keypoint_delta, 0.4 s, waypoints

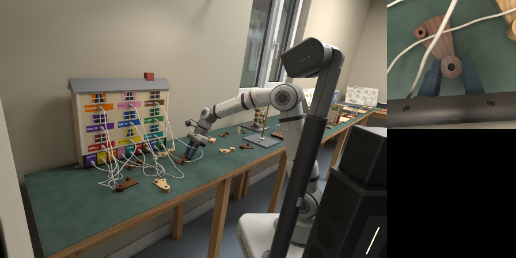R 14 463 951, -38 90 -22, -53 -1 85, 27. Base. Camera 1246, 3 32 95, 100 -9 0

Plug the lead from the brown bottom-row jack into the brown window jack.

R500504500508501487491500514
